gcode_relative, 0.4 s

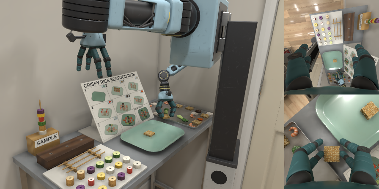R 228 -282 59, -26 33 -91, 80 61 0, 39, tips 19 -28 131, 19 27 131, -19 29 131, -19 -29 131. L 342 240 390, 0 0 -100, 93 -36 0, 112, tips 19 66 131, 19 -66 131, -19 -66 131, -19 66 131. Base. Camera -134 899 560, 38 -87 -30, -91 -41 4

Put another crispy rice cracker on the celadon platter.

T1 G91 G1 X-18.6 Y104.4 Z-0.8 A0.1 B0.0 C21.0 S39.4
T1 M100 (middle) 0.0 -0.9 -0.4
